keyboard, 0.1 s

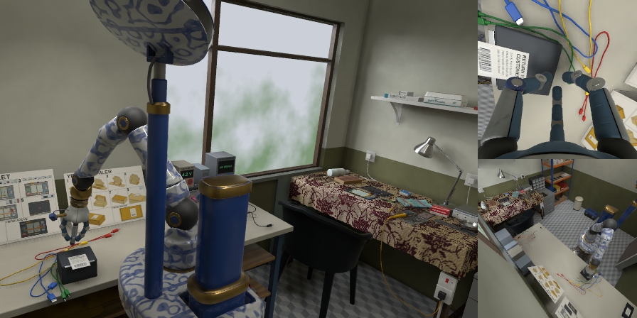R -572 698 1225, -19 98 3, -35 -10 93, 20, tips 0 -18 146, 16 9 147, -16 9 147. Base. Camera 818, 2 26 97, 100 -9 0

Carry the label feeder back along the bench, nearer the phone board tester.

> r3 s14 e2
